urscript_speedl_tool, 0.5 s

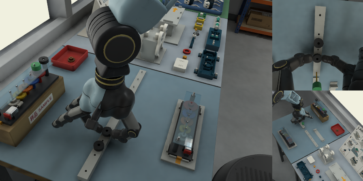R -37 481 374, -5 100 1, -95 -5 32, 22, tips 0 -24 157, 30 122 159, 0 20 159, -30 120 160. Camera 502, 5 66 75, 100 -8 0

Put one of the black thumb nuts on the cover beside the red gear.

speedl(in_tool([-0.068, -0.061, -0.131, 0.00, 0.01, -0.30]), a=5)
rq_move(244)
set_thumb([0.000, 0.000, 0.000])
set_index([0.000, -0.015, 0.012])
set_middle([0.000, -0.002, 0.002])
set_ring([0.000, -0.013, 0.009])
